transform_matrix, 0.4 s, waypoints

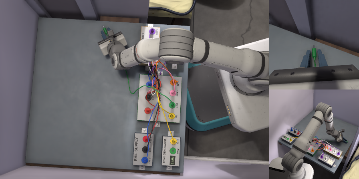R 573 -364 16, 14 -76 -63, -98 -18 0, 21. Base. Camera 551 51 1427, -2 -9 -100, -96 27 -1
matrix: 0.116 -0.983 0.141 0.573 -0.620 -0.183 -0.763 -0.364 0.776 0.001 -0.630 0.016; gripper: 0.021
base: 0.000 0.000 0.000

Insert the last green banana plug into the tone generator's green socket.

matrix: 0.117 -0.983 0.141 0.573 -0.621 -0.183 -0.762 -0.364 0.775 0.002 -0.632 0.016; gripper: 0.001
